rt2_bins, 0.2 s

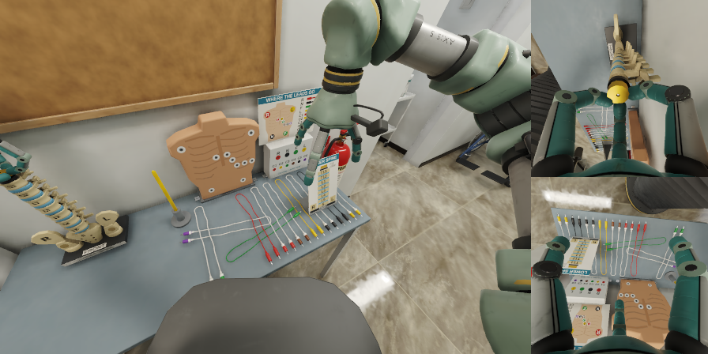R 433 -133 1180, 0 0 -100, 0 100 0, 142, tips 0 -82 147, 71 41 147, -71 41 147. L 438 618 1129, -1 0 -100, 65 76 0, 12, tips 0 19 132, 7 -14 130, -8 -4 127. Base. Camera 110 -1 1429, 72 -1 -69, -2 -100 0

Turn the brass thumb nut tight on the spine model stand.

0 128 128 128 128 128 128 0 128 128 128 128 128 128 128 128 128 128 128 128 128 128 127 255 128 129 129 129 128 129 126 126 130 128 128 128
